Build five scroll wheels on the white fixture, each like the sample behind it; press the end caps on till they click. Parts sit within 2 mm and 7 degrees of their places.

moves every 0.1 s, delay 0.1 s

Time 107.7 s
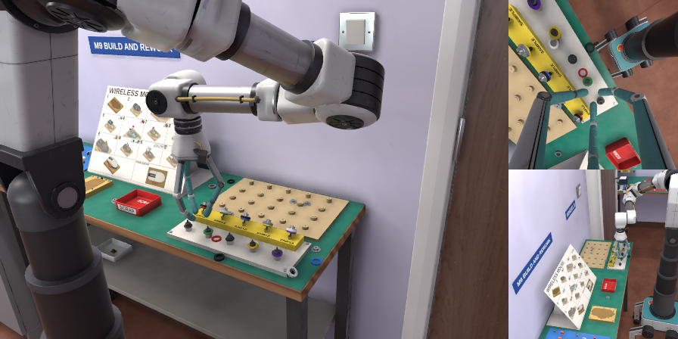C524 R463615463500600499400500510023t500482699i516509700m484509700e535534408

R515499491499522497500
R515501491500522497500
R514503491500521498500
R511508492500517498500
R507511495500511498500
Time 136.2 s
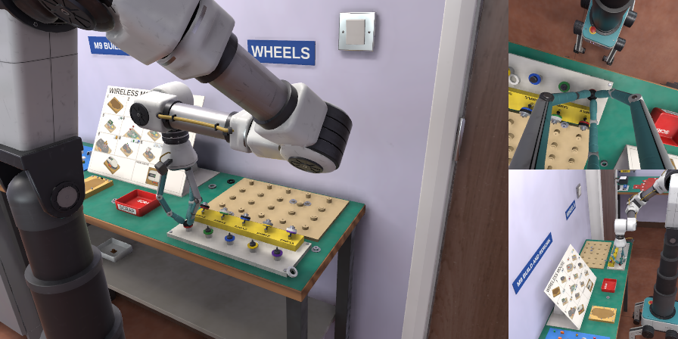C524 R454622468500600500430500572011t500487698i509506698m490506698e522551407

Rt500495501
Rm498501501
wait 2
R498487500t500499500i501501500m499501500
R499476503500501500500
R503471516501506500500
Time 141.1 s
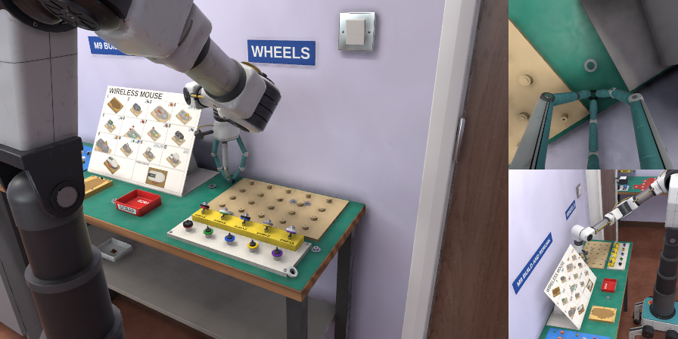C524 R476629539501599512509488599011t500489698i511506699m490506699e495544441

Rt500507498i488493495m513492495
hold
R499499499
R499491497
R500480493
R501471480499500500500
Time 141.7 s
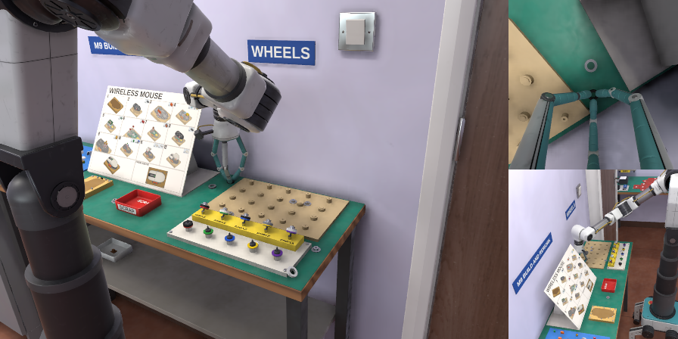C524 R476628539501599512509488599010t500489698i511506699m490506699e496544441

R502467465498500500500
R503470451e538505470
R504474443497500500500e539506465
R504479439497500500500
R504483437497500500500
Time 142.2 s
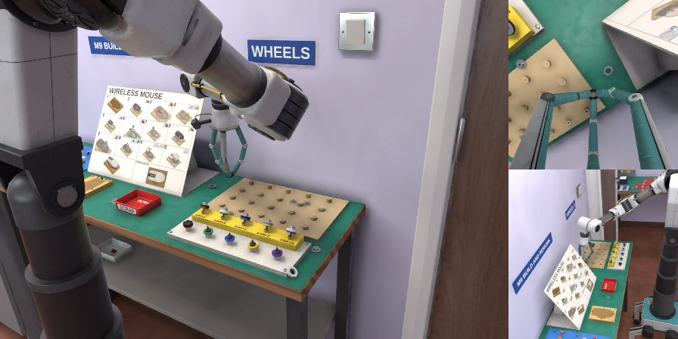C524 R477616524501599511509489599010t500489698i511505699m490506699e509546430

R504486437497500500500
R504488436496500500500
R504490436496500500500
R504492436496500500500
R504494436
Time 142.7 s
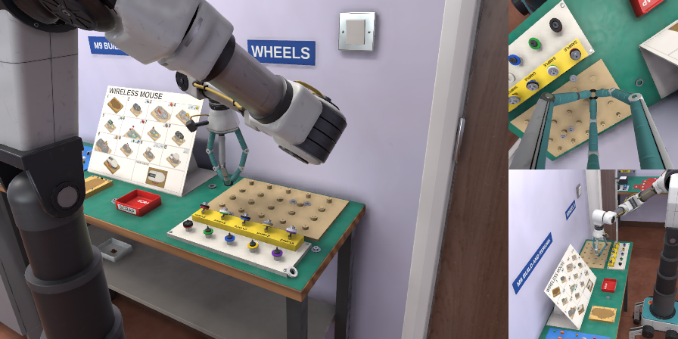C524 R478611496501600507509493599010t500489698i511505699m490506699e521550411

R504495436497500500500e523499454
R504497436496500500500
R504498436496500500500
R504502440496500500500
R503505446
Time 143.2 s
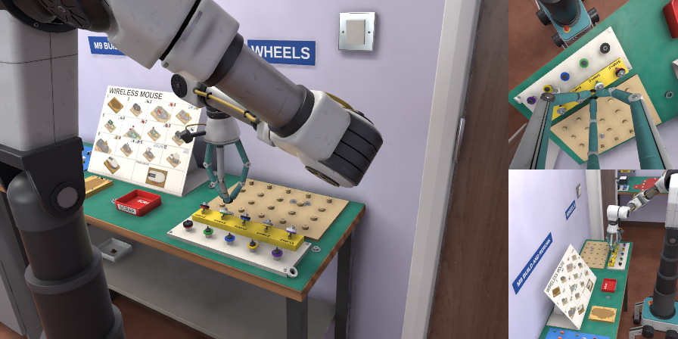C524 R480609468501600503509497600010t500489698i511505699m490506699e529550391

R502508460498500500500
R501511475498500500500
R500511488
R499509496
hold
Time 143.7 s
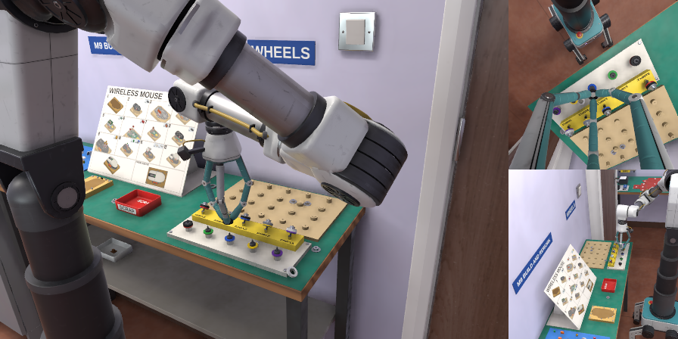C524 R481613452500600500509500600010t500489698i511505699m490506699e532550377

R498502499
hold
R499500500
hold
hold
hold
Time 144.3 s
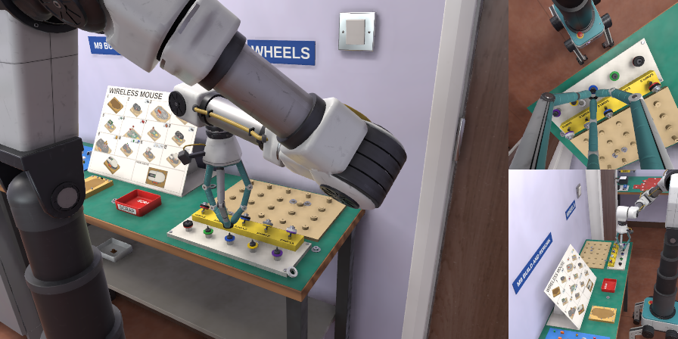C524 R481614452500600500509500600010t500489698i511505699m490506699e532550377

hold
hold
R498498500
hold
hold
R499499500
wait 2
R500505500
R500510500
R500513500
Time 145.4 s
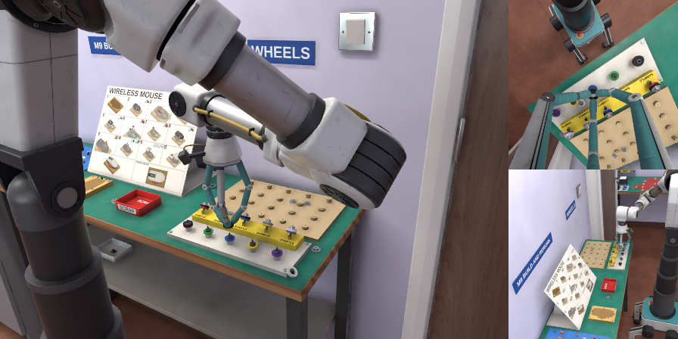C524 R481615452500600500509500600010t500489698i511505699m490506699e532550377

R499512500
R499510500
R499508500
R499506500
R498505500
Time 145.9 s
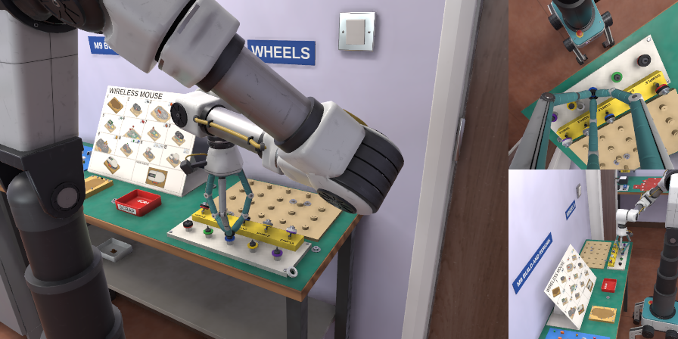C524 R481620452500600500509500600010t500489698i511505699m490506699e531552376

R498504500
R498503500t500508497
R499502500t500505498i492496496m509495496
Rt500498500i499500499m501499499
Rt500494501i504503500m495503500
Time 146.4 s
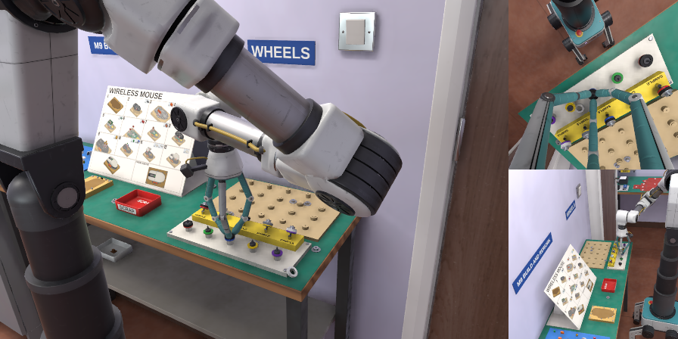C524 R481622452500600500509500600010t500489698i511505699m490506699e530552376

Rt500493501i505504501m494504500
Rt500495501m494504501
hold
hold
R500489499500503501500t500498500i502501500m499501500
R503480498500507502500
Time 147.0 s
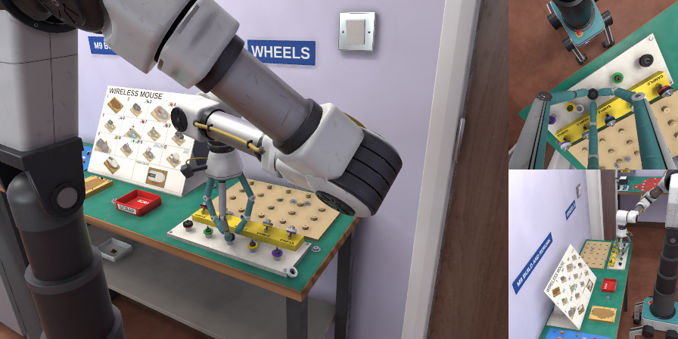C524 R481622452500600500509500600024t500482699i516509699m484509699e530552376

R508477498500513504500t500499500
R511482497500518505500m499500500
R514488496500521506500
R516492495499522506500
R517496495498523506500e509488479
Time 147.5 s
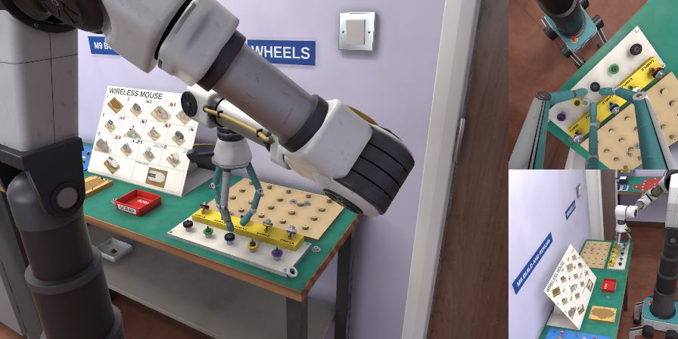C524 R484615451495600501528501596027t500480699i517510699m483510699e533549371

R515499495498522506500
R512505496498518504500
R507510497499514503500
R503512499
R500510500500504501500
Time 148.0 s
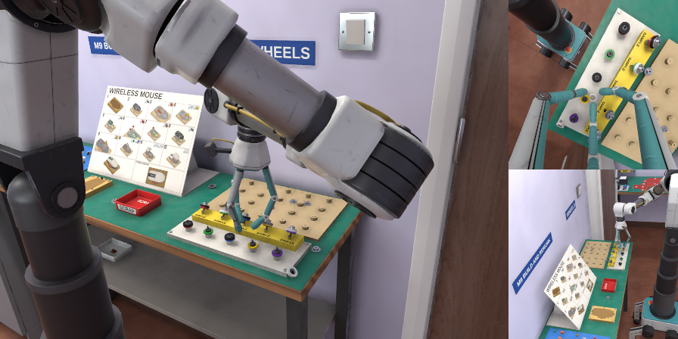C524 R490616449487599501555506583027t500480699i517510699m483510700e534546364

hold
R498502500
hold
hold
hold
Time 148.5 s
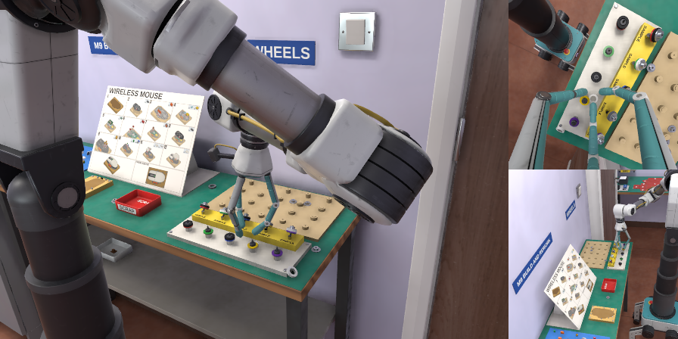C524 R490619449486599502558507581027t500480699i517510699m483510700e534547363

R497505499
R497511499
R497516499
R497516500
R498513500
R498508500
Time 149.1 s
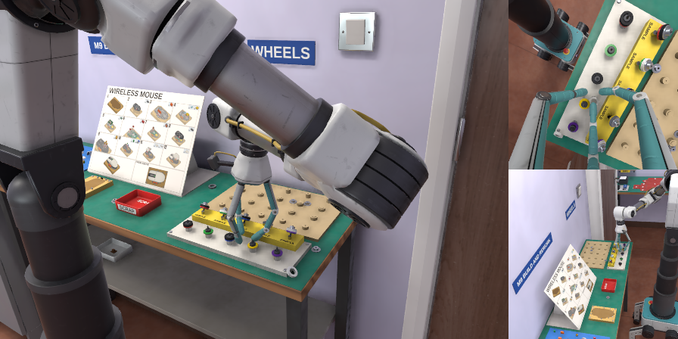C524 R490624449486599501558507581027t500480699i517510699m483510700e532549363

R499504500
R498501500
R496500502
R494499504
R493499505
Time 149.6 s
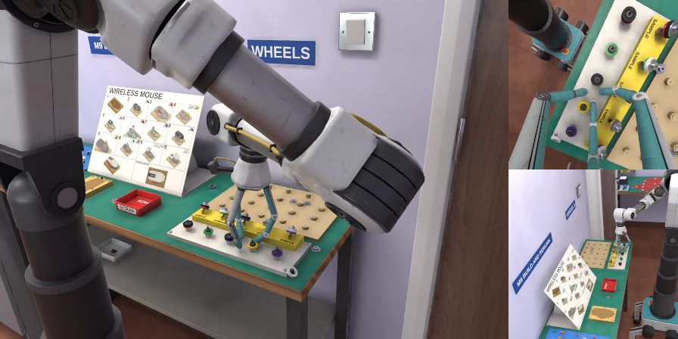C524 R489626449486599502558507581027t500480699i517510699m483510700e531550363

R494499505
R495499503
hold
hold
hold
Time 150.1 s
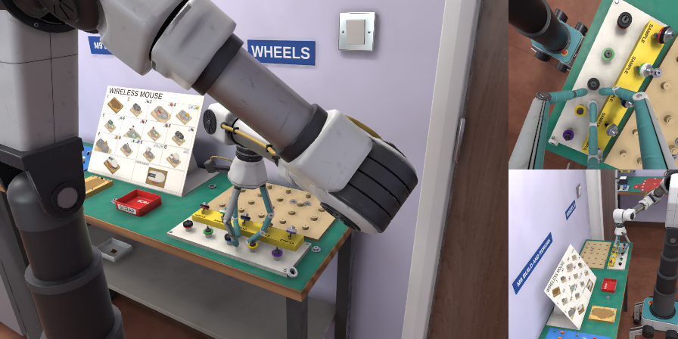C524 R488626451486599502558507581027t500480699i517510699m483510700e531551365

R500487499500499498500t500499500
R502475499500498496500
R504469499501495490500
R506473498502494486500
R505486498502494486500
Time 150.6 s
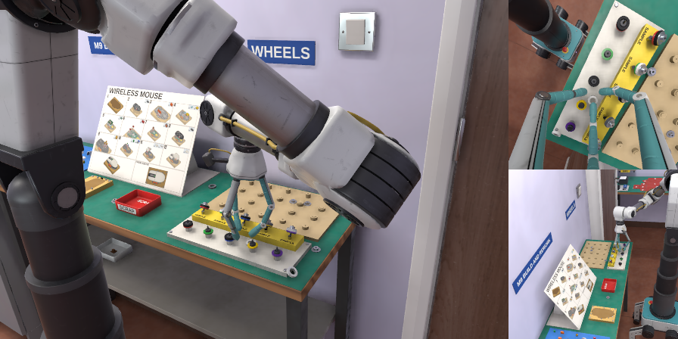C524 R489620451491600502556504583028t500479699i517510699m483510700e532550366

R504499499501495488500
R502507499
R500509500
hold
hold
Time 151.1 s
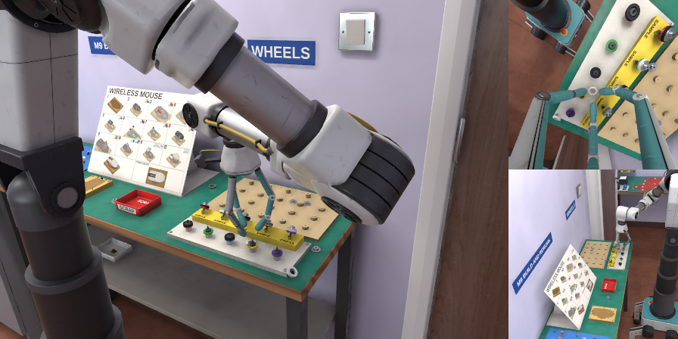C524 R492619450505600502550495586028t500479699i517510699m483510700e531551369

R499500500
hold
hold
R500505500499505503500
R502511500498509505500
R502515500498509505500
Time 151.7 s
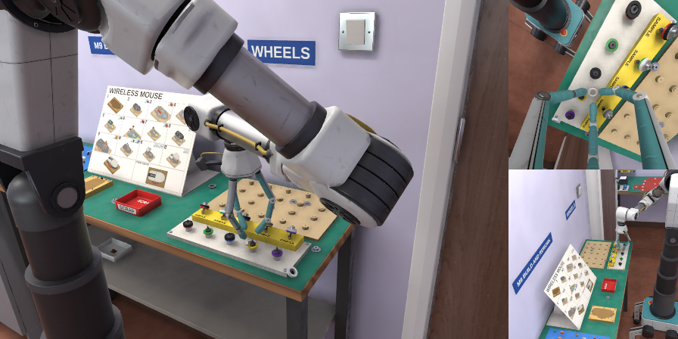C524 R492621450504600502553497585028t500479699i517510699m483510700e531551368

R501515499
R499512499
R499509499
hold
hold
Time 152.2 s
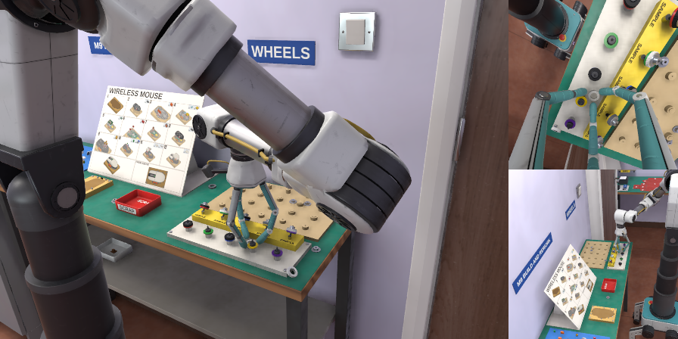C524 R493626450500600500558500581028t500479699i517510699m483510700e530552367

hold
Rt500503500i498499500m502499500
Rt500505500i496498500m504497500
Rt500505500
Rt500505500i496498500m504498500
Rt500505500i496498500m505498500
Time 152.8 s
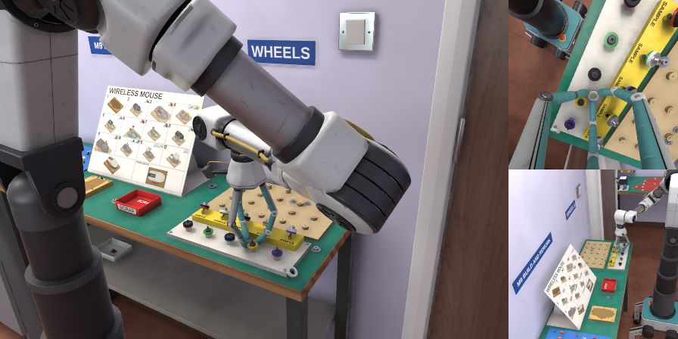C524 R493627450500600500558500581019t500484699i514508699m486507700e530553367

Rt500505500i500500501m501500500
Rt500503499i496498498m505497498
R498500500t500505497i490494496m509494496
hold
Rt500506498i491495497m510495497
Rt500507499i490495497m511495497
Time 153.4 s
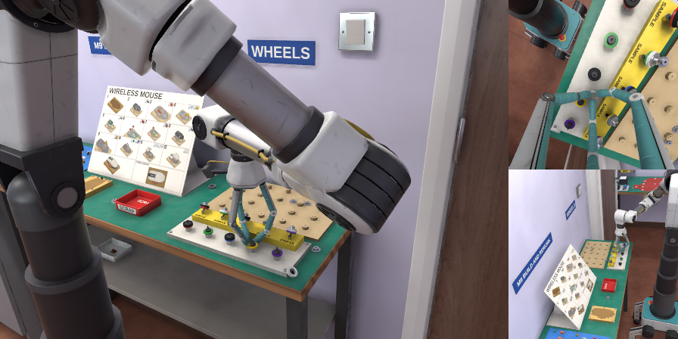C524 R493626450500600500558499581011t500489698i511506698m489505699e530553367

Rt500508498i488494496m512495496
Rt500509497i487493495m513493495
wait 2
R498491500
R496481501
R486469505e504496512
R473464509
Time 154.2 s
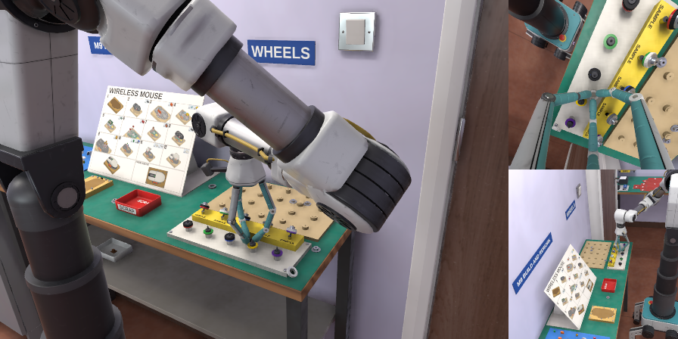C524 R492624450500600500558500582010t500489698i511506699m490505699e530552367

R459466513
R451472517
R449482517e487507544
R453490516e493498543
R466499511e500492532
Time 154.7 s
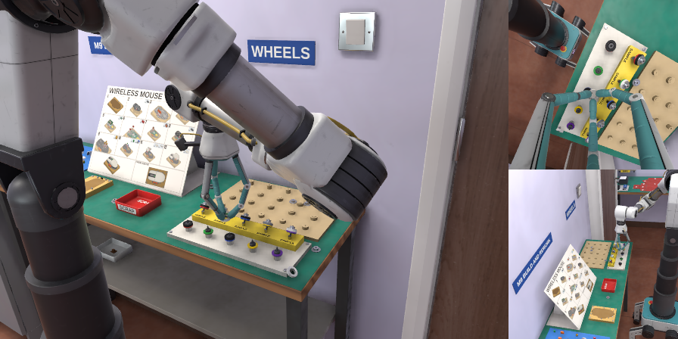C524 R477612456500600500558499581010t500489698i511506699m490505699e526556382

R478506507e501494518
R489509502e502496506
R495508500
R498505500
hold
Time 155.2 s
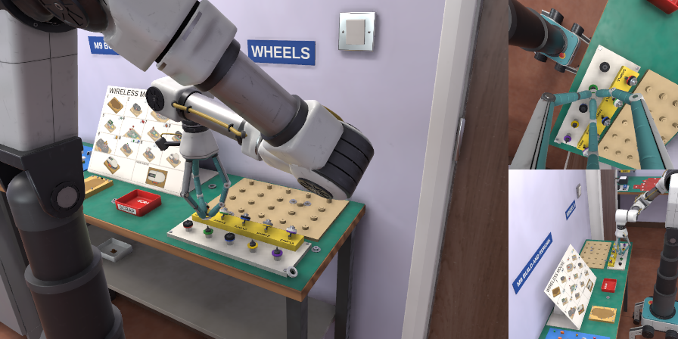C524 R468613460501600500558500581010t500489698i511506699m490505699e526554391

hold
hold
R500505500
R500510500
R500513499
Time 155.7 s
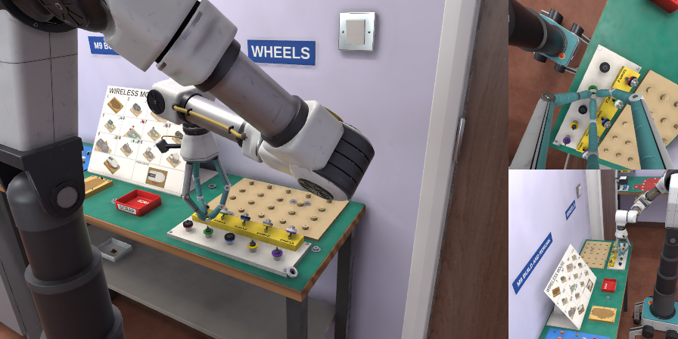C524 R468615460500600500558500581010t500489698i511506699m490505699e526554391

R499512500
R498510499
R498508500
R498506500
R499505500
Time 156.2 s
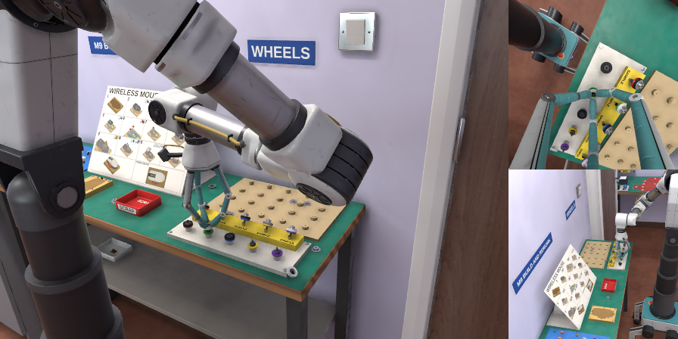C524 R468620460500600500558500581010t500489698i511506699m490505699e525556389

R499504500
R499503499m513493495
R499502500t500505498i491495497m509496497
Rt500498500i499499499m501500499
Rt500493501i504502501m495503501
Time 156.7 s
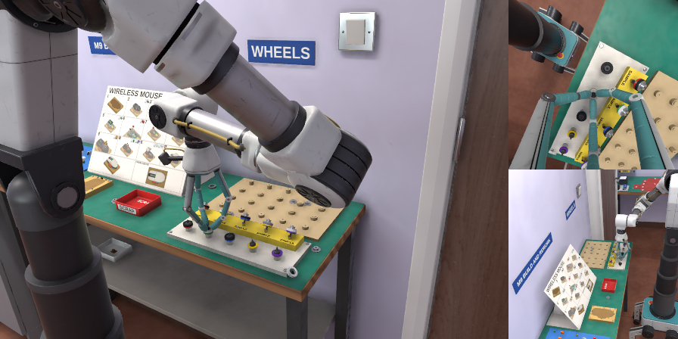C524 R468622460500600500558500581010t500489698i511506699m490506699e524556389

Rt500492501i505503501m494504501
hold
Rt500498500
hold
Rt500501500
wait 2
R498486500t500498500i502501500m498501500
R498474504
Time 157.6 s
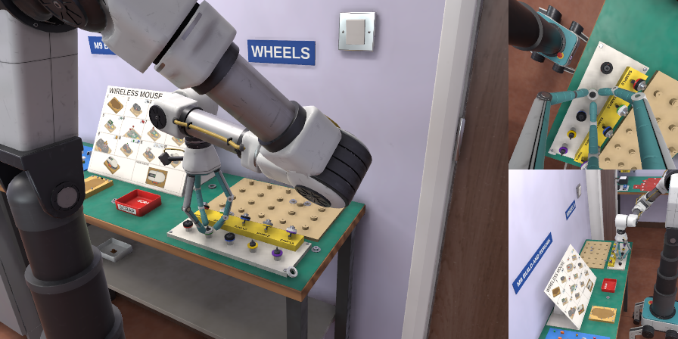C524 R468622460500600500558500581023t500482699i516509700m484509700e524556389

R497469522501501501500t500498500
R496475542501502502500
R494483558501502503500e490492543
R493490566501502503500
R493494568502502503500
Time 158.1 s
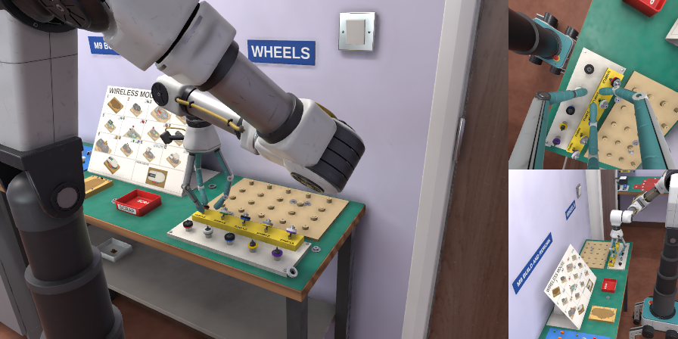C524 R467613471498600501559500581028t500480699i518510700m482510700e523554399

R493497569502502503500
R493500568503502503500
R492502568503503503500
R493504568
R493506568502502502500
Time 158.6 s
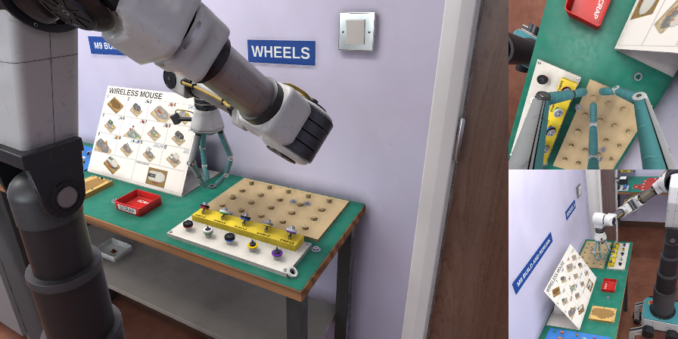C524 R465612501494600504562501579028t500480699i518510700m482510700e514551419

R493510565503502503500e470485540
R493514559503502503500e470486536
R495518542
R496519525
R497516511
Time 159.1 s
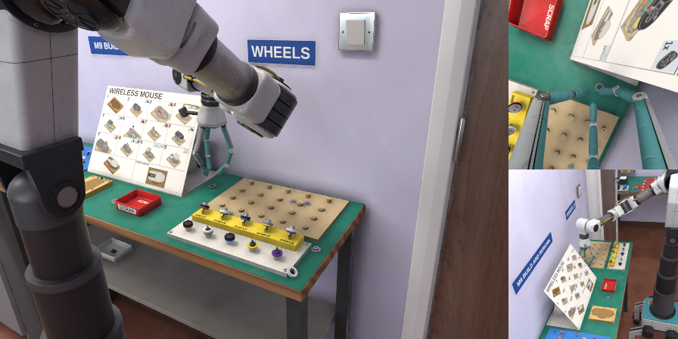C524 R464617528490599506564502577028t500480699i518510700m482510700e501545437

R498511504501501500500
R498506500
R499503499
hold
hold
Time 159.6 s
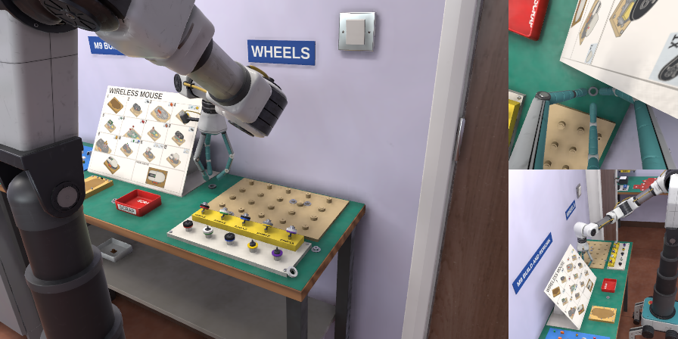C524 R463622531490599507565502576028t500480699i518510700m482510700e498546438

hold
R498505500
R498512501
R498516501
R498516500
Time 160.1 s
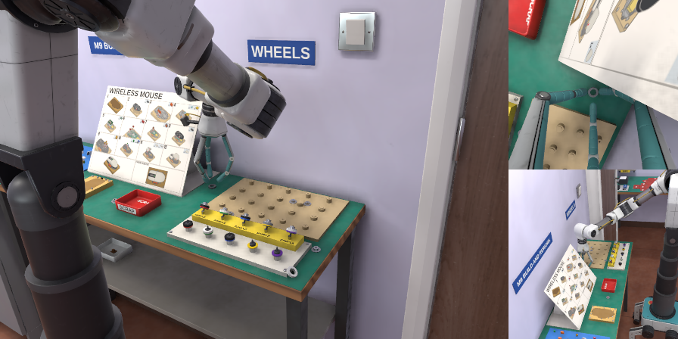C524 R463625531490599507565502576028t500480699i518510700m482510700e497546438

R498512500501500499500
R498508500
R499504500
R499502500500500500500
hold
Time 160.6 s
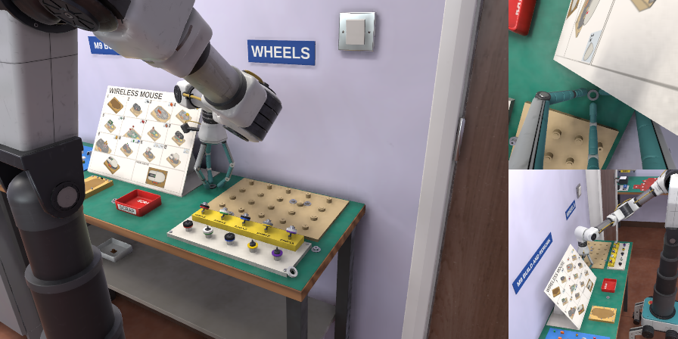C524 R463629532490599507565500576027t500480699i518510700m483510699e495548438

Rt500502500i497499500m502499500
Rt500505500i495498500m504498500
Ri495498500
Rt500504500i495497500
Rt500505500i500499500m503498501
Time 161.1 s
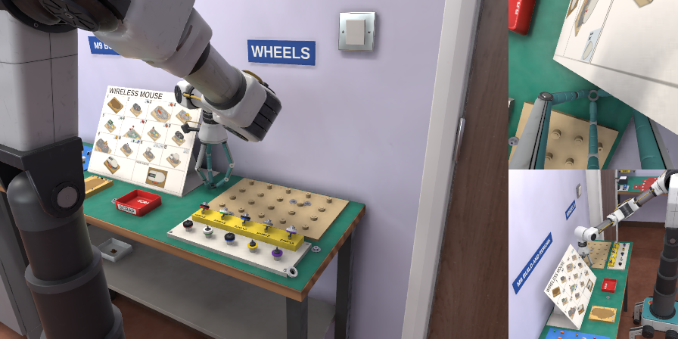C524 R463629532490599507565501576019t500484699i514508700m486508699e495548438

Rt500499500
Rt500502499i496497498m502499499
Rt500505498i489494496m506497497
Rt500507498m507496497
hold
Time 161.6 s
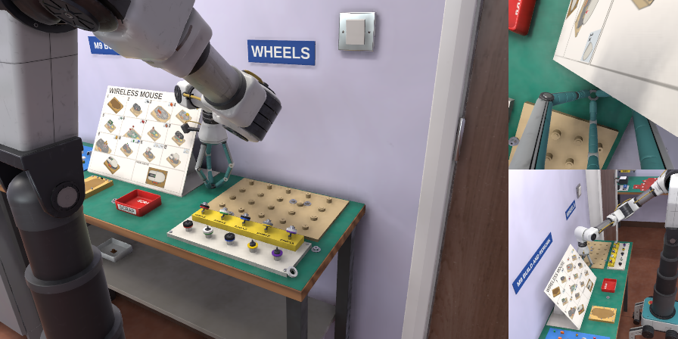C524 R463629532490599507565501576013t500487699i511506699m488507698e495548438

Rt500504499i491495497m507496498
Rt500506498i489494496m508496497
Rt500507498i488493496m510495497
Rt500508497i487493495m510495497
hold
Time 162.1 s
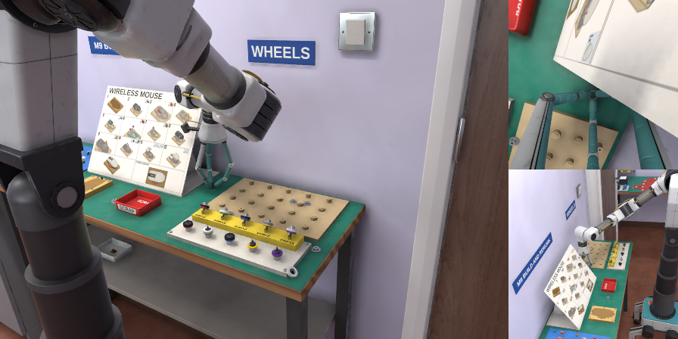C524 R463629532490599507565501576011t500488698i511506699m490505697e495548438

R499495498
R501485495
R505474486t500506498i489494495m508496497
R511467471499500499500t500504499i491495497m506497498e532498481
R517468457499500498500
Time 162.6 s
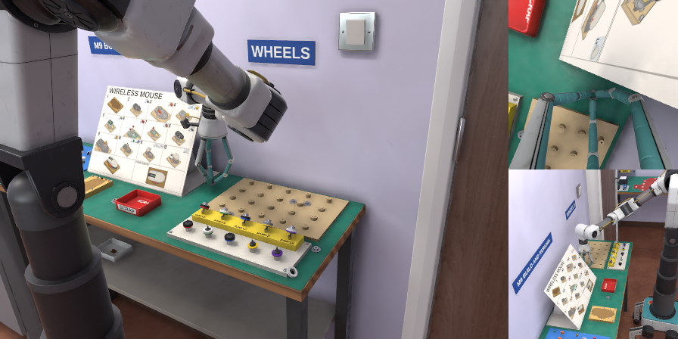C524 R464624529490599507565501576011t500489698i510506699m489506698e498548437

R521472446498500498500m507497498
R522478441498500498500t500506498i489494496m508496497
R522482439498500498500t500507498i488493495m510495496
R522485438498500498500
R522488437498500498500e535500454
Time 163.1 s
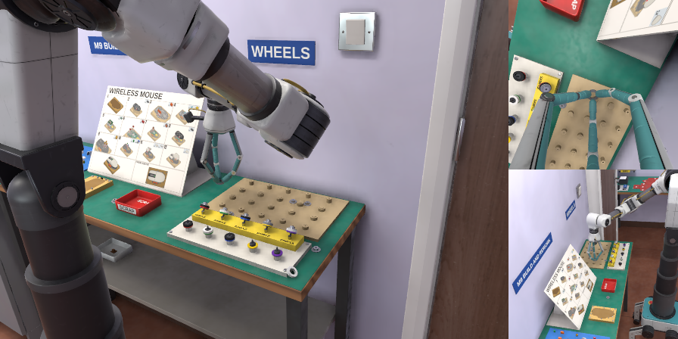C524 R473613505493600506565500576011t500489698i510506699m489505698e515550420

R523490437497500498500i487492495
R523491437497500498500
R523492437497500498500
R522494437498500498500
R522496437498500497500
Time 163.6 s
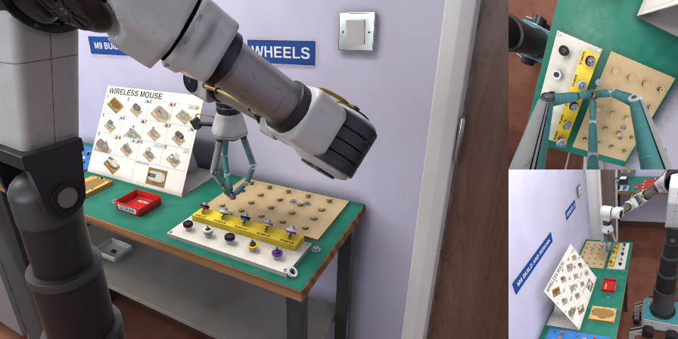C524 R482610478496600504565500576010t500489698i510506699m489505698e528549398

R523498437t500504499i492495497m506498498
R522500439498500498500
R521502441498500498500
R517506451498500498500e514481452
R512510465
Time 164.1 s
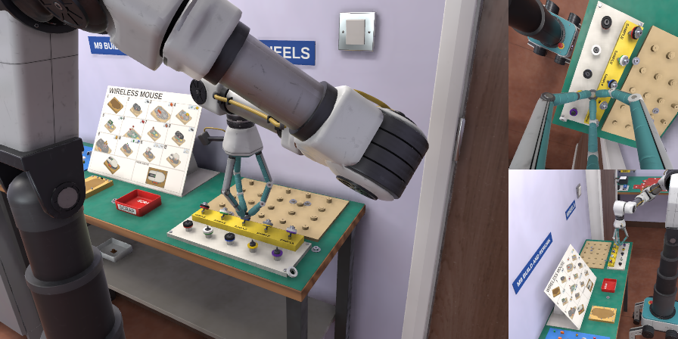C524 R492610451499600502565499576011t500489698i510506699m489505698e536545373

R506511480498500499500
R501511491
R500507497
R499504499
hold
